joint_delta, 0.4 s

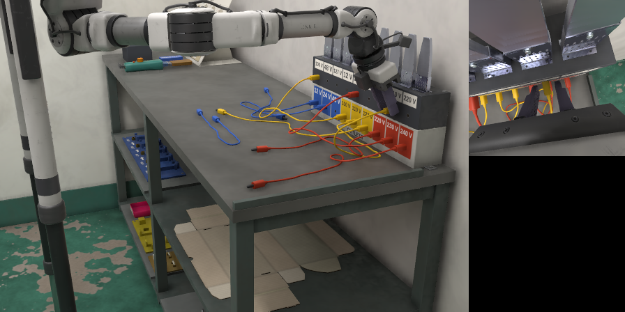R joints 68 95 -93 68 93 -63 6, 869 -357 124, 44 -3 -90, -8 -100 0, 32. Torso joints 620. Base. Camera 22 -1338 489, 39 85 -36, 91 -42 -1

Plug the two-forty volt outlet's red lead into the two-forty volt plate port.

R541542499586469483658500 B500500500
